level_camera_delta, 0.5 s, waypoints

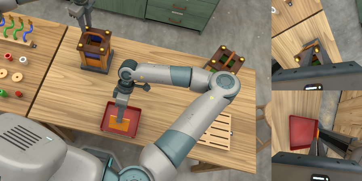R -2 930 264, -11 87 -49, -20 -50 -84, 5. L -179 844 700, 0 100 0, 50 0 87, 34. Base. Camera 1053, 7 91 40, 100 -8 0

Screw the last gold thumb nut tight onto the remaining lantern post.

R500500500500500500495 L500499500500468500471 B500500500
